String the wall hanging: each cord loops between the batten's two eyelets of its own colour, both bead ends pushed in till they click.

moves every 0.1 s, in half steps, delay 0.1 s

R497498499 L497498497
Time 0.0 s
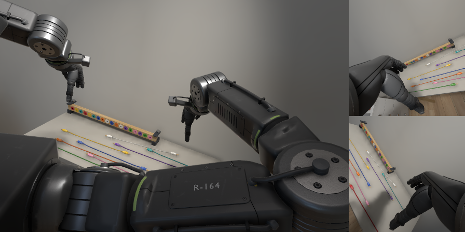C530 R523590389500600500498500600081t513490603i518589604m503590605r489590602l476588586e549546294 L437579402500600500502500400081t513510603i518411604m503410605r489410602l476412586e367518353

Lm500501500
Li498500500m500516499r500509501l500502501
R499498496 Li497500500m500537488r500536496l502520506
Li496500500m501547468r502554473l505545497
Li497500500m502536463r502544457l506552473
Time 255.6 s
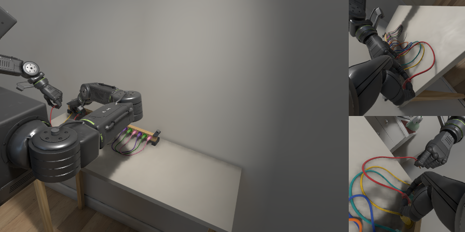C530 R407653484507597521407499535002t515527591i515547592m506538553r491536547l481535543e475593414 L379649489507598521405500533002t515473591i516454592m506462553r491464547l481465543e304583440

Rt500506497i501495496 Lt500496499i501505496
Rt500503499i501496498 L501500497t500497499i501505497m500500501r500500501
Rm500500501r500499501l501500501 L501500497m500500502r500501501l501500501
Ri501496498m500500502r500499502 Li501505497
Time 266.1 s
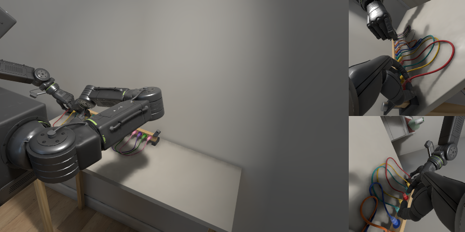C530 R417643472515587546407497537010t514523590i514556592m505536562r492533556l482533549e492582405 L392654493523595520408516535001t515472591i517454592m506462555r492465549l482466545e312590446

L505500507t501488494i502513491l500500499
L505500509t502486493i503514490m500500499
L505500509t502484492i504516488
Lt502482490i504518486
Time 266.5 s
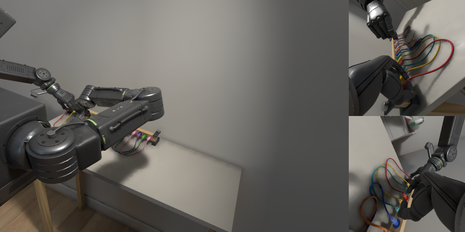C530 R417643472515587546407497537010t514523590i514556592m505536562r492533556l482533549e492582405 L393654494524595519408516536001t515472591i516454592m506463553r492464547l481465543e313591447

L503500508t502480489i505519485
L502500506t502480488i505520483
hold
hold
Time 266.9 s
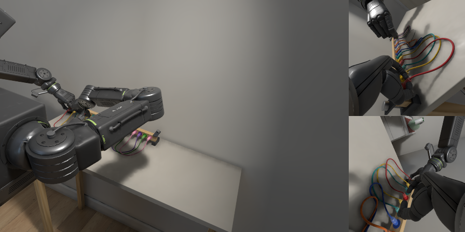C530 R417643472515587546407497537010t514523590i514556592m505536562r492533556l482533549e492582405 L393654495524595519408516537001t516472590i516454592m506463553r492464547l481465543e314591447

hold
hold
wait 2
L500500500t500490495i502512492
L499500498t499500500i500501500
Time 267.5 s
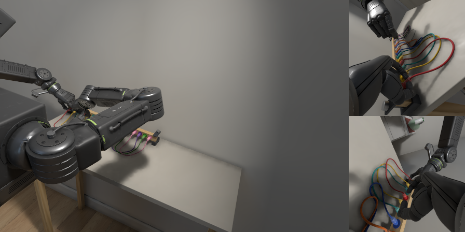C530 R417643472515587546407497537010t514523590i514556592m505536562r492533556l482533549e492582405 L393654495524595519408516537001t516471590i516454592m506463553r492464547l481465543e314591447

Lt500501500i500499500
Lt500502500i499498500
L501498496509500501500t500502500i499498500
L499498492517498500500t500503500i499497500e487488494
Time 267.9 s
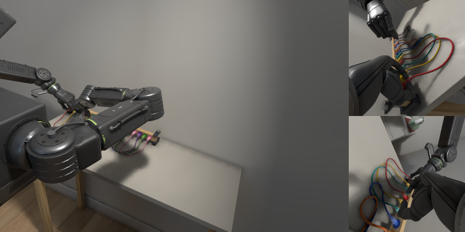C530 R417643472515587546407497537010t514523590i514556592m505536562r492533556l482533549e492582405 L393654495524595519408516536003t516473590i516452592m506463553r492464547l481465543e313591447

L497500484524496502500t500504500i500496500
L493500479529496503500t500502500i500495500
L491500475531498504500t500499500
L494500477531498504500t499497500i500502500m500501510r500502509l501502507
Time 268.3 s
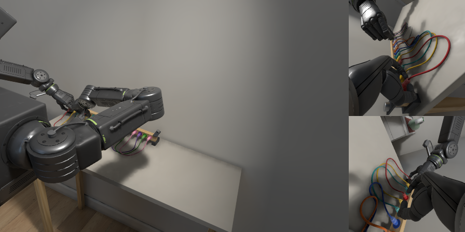C530 R417643472515587546407497537010t514523590i514556592m505536562r492533556l482533549e492582405 L392655494523592531407511536008t516477590i515450592m506463553r492464547l481465543e310589445

L497498484522500503500t499495500i500505500
L499500492t499495500i500505500
L501498497504500501500i501505500r500500502
Lt500497500i501505499
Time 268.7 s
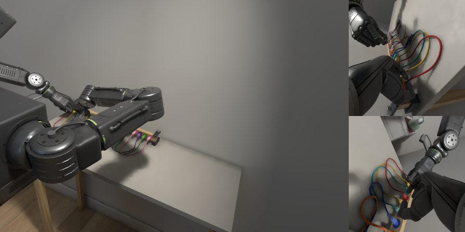C530 R417643472515587546407497537010t514523590i514556592m505536562r492533556l482533549e492582405 L391655491521588543407504537002t515472590i515452592m506464562r492466555l482467550e306587443

Lt500498500i501505499
Lt500497500i500505499
L503498503t500496500
L507498508t500495500i501505499
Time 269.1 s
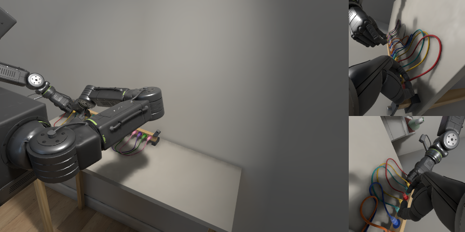C530 R417643472515587546407497537010t514523590i514556592m505536562r492533556l482533549e492582405 L391655492521587544407503537000t515470591i516456592m506464563r492466556l482467550e306586443

L508500512t499497499i500501499
L508500512t500493496i501507496m500500499r500500499l500500499
L508498516i501506496m500500498r500500498
L509498518t500494497i500506497m500500497l500500498
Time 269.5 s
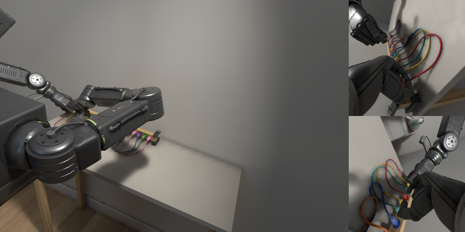C530 R417643472515587546407497537010t514523590i514556592m505536562r492533556l482533549e492582405 L392655492521588544407504537000t515469591i517457592m506464563r492466555l482467550e307587443

L507498514r500500498
Lt500492496m500500498r500500498l501499498
Li501507496m500500498
Lt501491495i501508495r500499498l500499499
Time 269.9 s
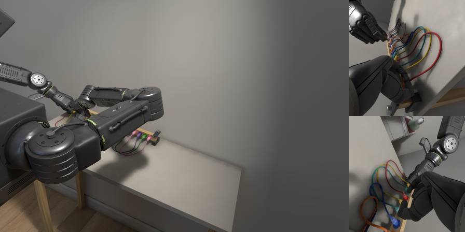C530 R417643472515587546407497537010t514523590i514556592m505536562r492533556l482533549e492582405 L392655493521588544407503537000t514469591i516457591m506463560r492466553l482467548e308588444

Lt501490495m500500498l500500499
Li502509495l500500499
Lt501489495r500500499
Lt501489494i501510494m500500499
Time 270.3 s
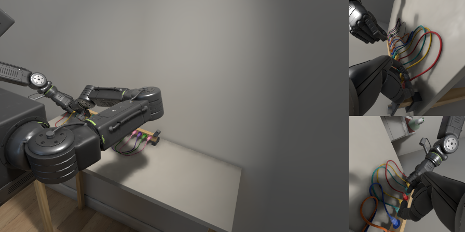C530 R417643472515587546407497537010t514523590i514556592m505536562r492533556l482533549e492582405 L392655494521588544407503537000t515469591i517458591m506463557r492465551l482467546e308588444

L502494506t501492496i501505497m499500500
L499494498t500500499i499495500m500500502r500500502l500500501
L499496496t500507501i499488501m500500505l500501503
L498496494t500508501i498487501m500500505
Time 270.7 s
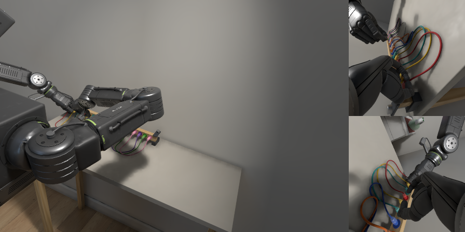C530 R417643472515587546407497537010t514523590i514556592m505536562r492533556l482533549e492582405 L392655494521587544407503537000t515469591i517457591m505463557r492465551l482466546e308588444

L499490490t500508500i498488501r500500502
L500484487t500503499i498489501l500500502
L499476485i497492501r500500502
R501496496 L496468482i499498500e491478493
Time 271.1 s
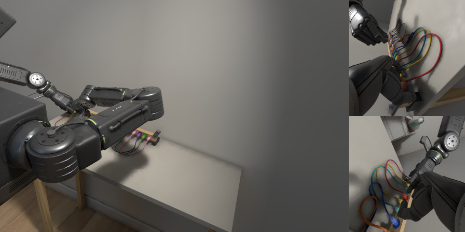C530 R417643472515587546407497537010t514523590i514556592m505536562r492533556l482533549e492582405 L392654493521587544407504537011t515477590i515443591m505464562r492466554l482467549e307587443

R500486483498502501500 L483456470499498503500i500503500
R501472466496506501500 L469444456497494503500r500501501
R508462446491514503500 L451434441491488505500e441480449
R515454435486520503500t500497500i500503500 L438430433486482507500t500504500i500498500e430490434
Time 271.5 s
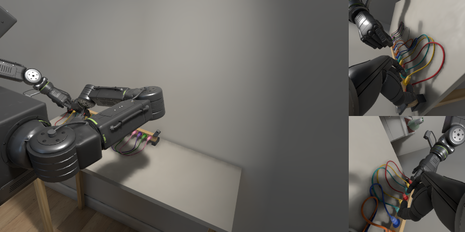C530 R417642470515588545408497538010t514523590i514556592m505536562r492533556l482533549e493581405 L389647489519588544407503536011t515477590i514443591m505463562r492466555l482467550e303582440

R520456431482522504500t499491501i499509500 L430432436484478508500t499510501i499492500
R521458433482522504500t499490501i499509500 L432436439484476510500i499491500
R518466443485520505500t499493500e523468475 L441448449486478507500t499506500i499494500
R516474454487516505500e515476482 L454458459487482507500
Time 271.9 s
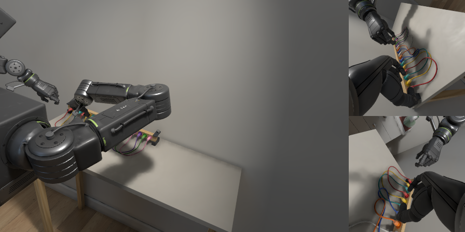C530 R420634459518592536413498549021t513516591i514563592m505536562r492533556l482533549e498577400 L378636478511591539403502525022t514485591i514437592m505463562r492466556l482467550e291582428

R511482471491512503500 L469474473
hold
R504496492
L499498498498500501500
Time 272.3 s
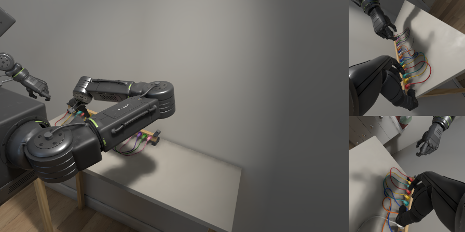C530 R422631453519594529417499555025t513513591i513565592m505536562r492533556l482533549e500574398 L371631473506594535401500517025t514487590i513435591m505463562r492466556l482467550e286583421

L501498497
hold
hold
hold
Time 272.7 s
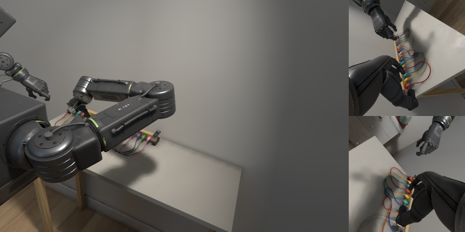C530 R422631453519594528417500556025t513513591i513565592m505536562r492533556l482533549e500574398 L371631473506594534401500517025t514487590i513435591m505463562r492466556l482467550e286583421

hold
hold
hold
hold
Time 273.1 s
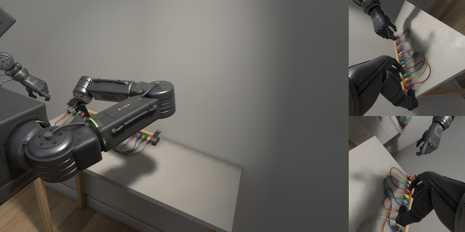C530 R422631453519594528417500556025t513513591i513565592m505536562r492533556l482533549e500574398 L371631473506594534401500517025t514487590i513435591m505463562r492466556l482467550e286583421

hold
hold
hold
hold
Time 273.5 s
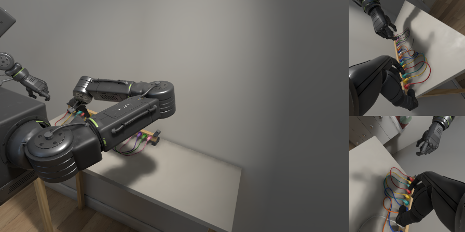C530 R422631453519594528417500556025t513513591i513565592m505536562r492533556l482533549e500574398 L371631473506594534401500517025t514487590i513435591m505463562r492466556l482467550e286583421

done
